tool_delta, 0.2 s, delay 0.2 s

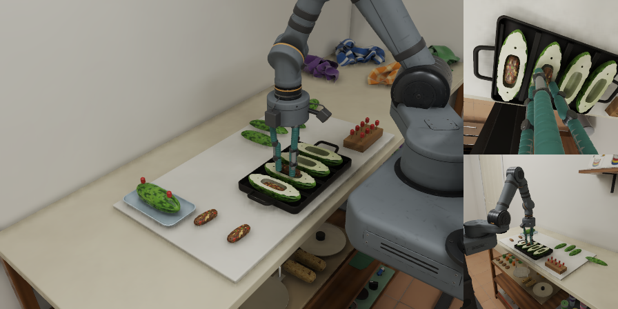R 110 602 947, 1 100 1, -31 0 95, 33. Base. Camera 671, -3 51 86, 100 6 0

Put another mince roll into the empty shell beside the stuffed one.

R500500507500500500499 B500500500
